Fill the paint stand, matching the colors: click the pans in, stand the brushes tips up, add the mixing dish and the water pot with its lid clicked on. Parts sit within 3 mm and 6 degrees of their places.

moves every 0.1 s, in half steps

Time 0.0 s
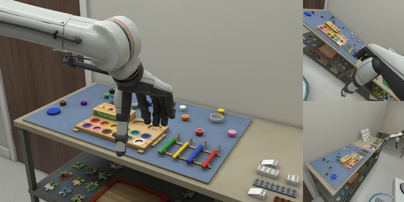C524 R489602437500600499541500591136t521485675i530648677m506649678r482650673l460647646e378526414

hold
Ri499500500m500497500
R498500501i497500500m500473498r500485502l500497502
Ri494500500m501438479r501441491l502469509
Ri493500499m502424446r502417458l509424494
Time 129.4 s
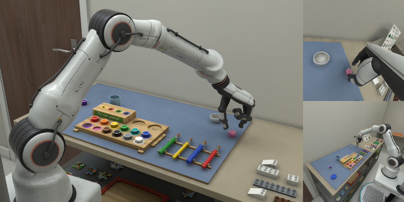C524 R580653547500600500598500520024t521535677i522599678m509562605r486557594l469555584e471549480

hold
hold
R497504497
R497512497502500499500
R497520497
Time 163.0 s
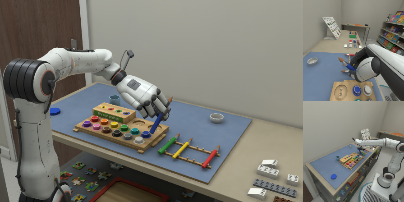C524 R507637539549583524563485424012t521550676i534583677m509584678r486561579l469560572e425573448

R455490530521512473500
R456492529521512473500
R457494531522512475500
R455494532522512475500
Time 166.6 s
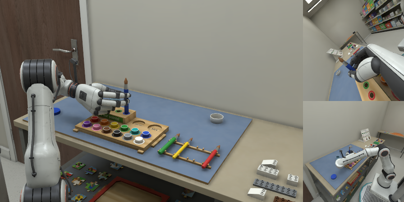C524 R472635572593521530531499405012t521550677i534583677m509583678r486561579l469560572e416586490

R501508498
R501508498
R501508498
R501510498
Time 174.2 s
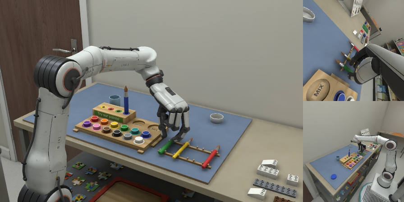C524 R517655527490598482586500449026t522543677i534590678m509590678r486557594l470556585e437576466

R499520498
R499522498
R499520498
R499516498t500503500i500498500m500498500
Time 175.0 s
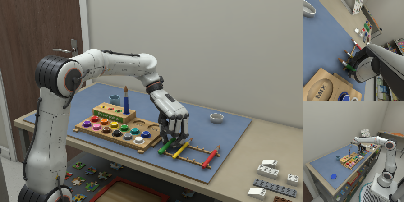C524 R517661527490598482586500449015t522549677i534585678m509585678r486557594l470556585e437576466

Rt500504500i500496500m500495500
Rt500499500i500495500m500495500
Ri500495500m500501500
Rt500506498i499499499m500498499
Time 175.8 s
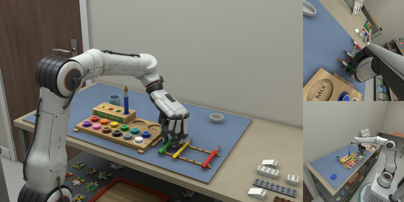C524 R517661527490598482586500449010t522551676i533582678m509582678r486557590l470556581e437576466

R499484498r500500496l501501496
R496468501r500501496
R489456505502502499500t501517495r500501496l500501497
R467450516506504492500
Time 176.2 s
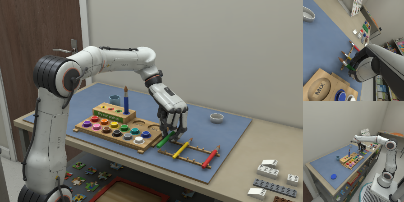C524 R515654528490598483586500448010t522551676i533583678m508582678r486558585l470558576e436576465

R447452524512506484500r499501496l500501497
R439458526517508478500
R444468522519512478500r500501497l500501497
R450474521521512477500
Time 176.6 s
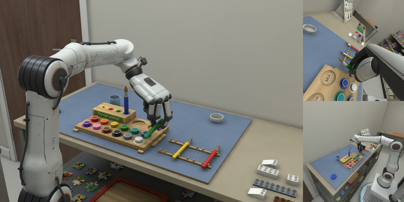C524 R503645535507600497581493442010t522551676i533583678m508582678r486559581l469559573e430574459

R450476521522512475500r500502498l500501499
R451478518520512475500
R454482520520512475500
R457484519520512475500
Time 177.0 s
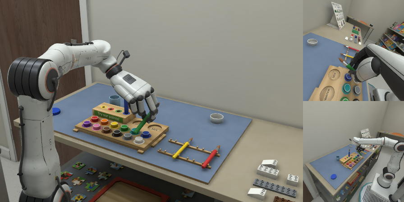C524 R494641540527596511573487433010t522551676i533583678m508582678r486560580l469560572e426573452

R457486519521512477500
R457484519522510477500
R457486519522512475500
R460488520520512475500
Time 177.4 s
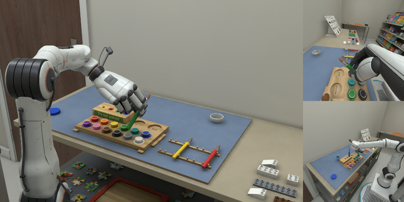C524 R485637545547585523564485424010t522551676i533583678m508582678r486560580l469560572e424573451

R461490522520512475500
R461490522520512475500
R459490522520512475500
R461492524520510475500
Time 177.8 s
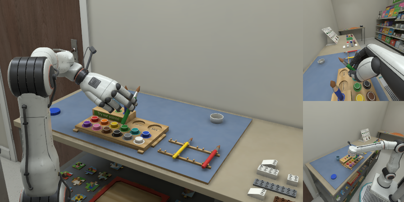C524 R477634551565570530554486417010t522551676i533583678m508582678r486560580l469560572e423573456

R461492524520510475500
R460492526520512475500
R461490530522512475500
R461492532521512473500
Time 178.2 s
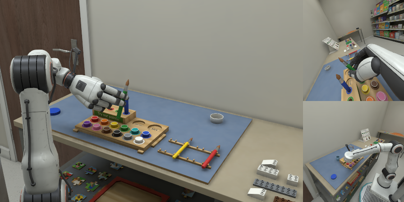C524 R469630557580550534544491411010t522551676i533583678m508582678r486560580l469560572e420575466

R460492535519512474500
R457494539520512475500
R459494545522510475500
R469498544519508478500
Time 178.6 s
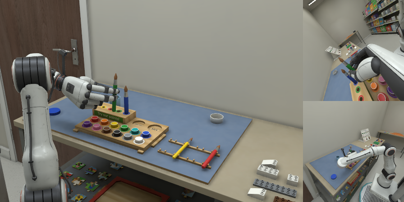C524 R461628565589531532535496406010t522551676i533583678m508582678r486560580l469560572e415581481

R481502543513508482500
R501508539507504490500
R517512537
R521510523
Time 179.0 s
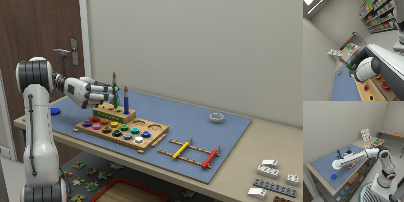C524 R460630575593521530531500405010t522551676i533583678m508582678r486560580l469560572e412587492

R519508509500498500500
R513504502
hold
R501500498
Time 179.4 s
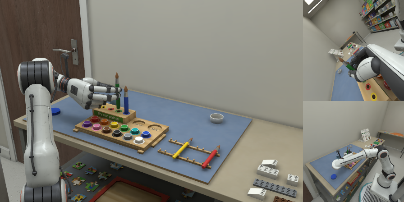C524 R462631576593521531532500405010t522551676i533583678m508582678r486560580l469560572e413588493

hold
hold
Rt500517495m500491496r499501499
hold
hold
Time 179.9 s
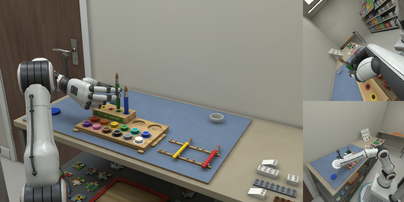C524 R462631576593521531532500405010t521551677i533582678m509582678r485561579l469560572e413588493

R503498497
hold
R503498495
hold
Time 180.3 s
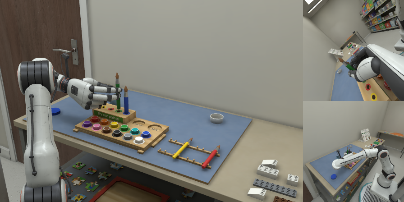C524 R463631576593521531532500405010t521551677i533582678m509582678r485561579l469560572e413588493

hold
hold
R502500499
R502504499
R502508499498500501500
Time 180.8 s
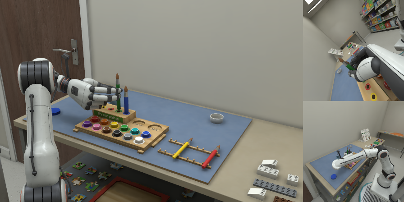C524 R463632576593521531532500405010t521551677i533582678m509582678r485561579l469560572e413588493

R502508499
R501508498
R501508498
R499508498
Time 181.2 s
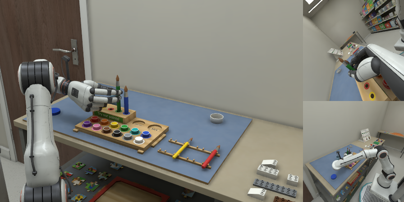C524 R463634577593521531532499405010t521551677i533582678m509582678r485561579l469560572e413588494

R499508498
R501508498i499493498
R501508498
R501508498
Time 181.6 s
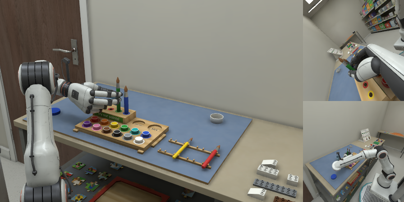C524 R463636577593521531532499405010t521551677i533583678m509582678r485561579l469560572e412589495

R501508496
R501508496
R501508498
R501508498
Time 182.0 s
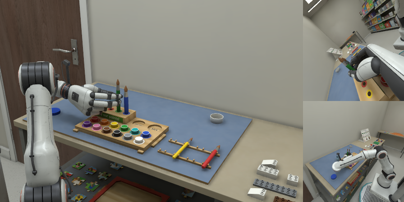C524 R463639577593521531532499405010t521551677i533583678m509582678r485561579l469560572e412589495

R501508498
R501508498
R501508498
R501508496
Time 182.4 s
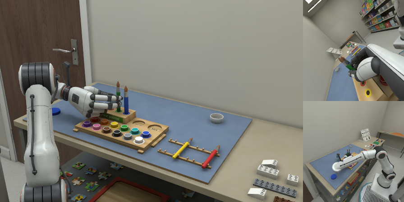C524 R463641577593521531532499405010t521551677i533583678m509582678r485561579l469560572e412590496

R501508496
R501506498t500509498i500496499m500495498
R501504498t499500500i500499500m500500501
Rt500499500i500501500m500501500
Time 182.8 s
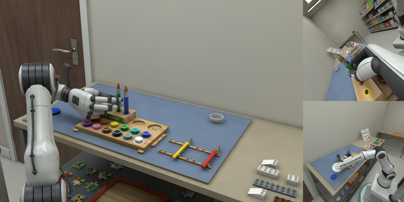C524 R463642576593521531532499405012t522550677i534583678m509583678r485561579l469560572e412590497

Rt500499500i500502500m500502500
Rt500499499i500503499m500502499
Rt500498500i500503500m500503500
Rt500494500i500505500m500505500r500498505l501497503
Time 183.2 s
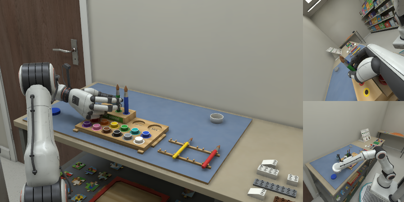C524 R463642576593521531532499405018t521547677i534587678m509586678r485561579l469559572e412590497

Rt500495500i500503500l500498504
Ri500502500r501496506l501497508
Rr500499508l501500505
Rr500499506l501500503
